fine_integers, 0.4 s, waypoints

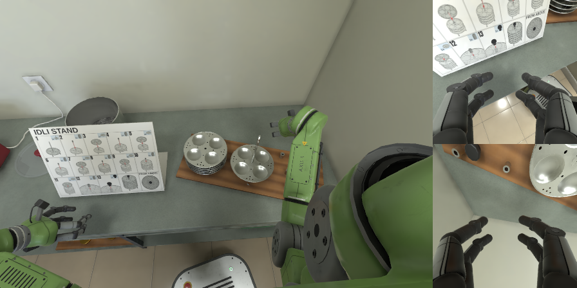R 494 -440 193, 55 -27 -79, 20 96 -20, 53, tips 18 -37 147, 18 32 147, -18 32 147, -18 -32 147. L 414 347 131, 41 -40 -82, -66 -75 3, 49, tips 18 36 147, 18 -28 147, -18 -28 147, -18 28 147. Base. Camera 100 -23 806, 54 -19 -82, -32 -95 0
49376,-44011,19288,1696,25061,-3310,5271,1842,-3666,14706,1842,3204,14710,-1842,3174,14709,-1842,-3198,14711,41351,34655,13066,26158,-9688,7957,4862,1842,3630,14699,1842,-2832,14696,-1842,-2832,14696,-1842,2832,14696,0,0,0

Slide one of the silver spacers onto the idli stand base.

45891,-44933,12288,1245,27638,-1023,4061,1842,-2970,14619,1842,2747,14636,-1842,2787,14635,-1842,-2711,14637,41419,34614,13128,26165,-9698,7966,1643,1842,2258,14544,1842,-1495,14376,-1842,-1495,14376,-1842,1494,14376,-17,43,3
